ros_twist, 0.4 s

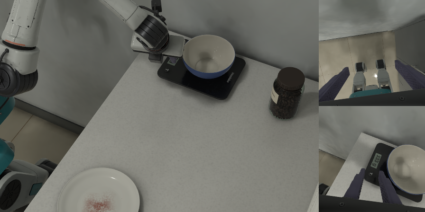R 361 -495 90, 48 12 -87, 25 -97 0, 38. L 368 -55 195, 0 0 -100, 0 -100 0, 128. Camera -523 -968 1177, 53 30 -79, 46 -89 -3

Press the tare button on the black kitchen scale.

right_twist: {linear: {x: -0.132, y: -0.035, z: 0.135}, angular: {x: 0.01, y: 0.00, z: 0.00}}
right_gripper: {position: 0.108}
left_twist: {linear: {x: 0.000, y: 0.000, z: 0.000}, angular: {x: 0.00, y: 0.00, z: 0.00}}
left_gripper: {position: 0.128}
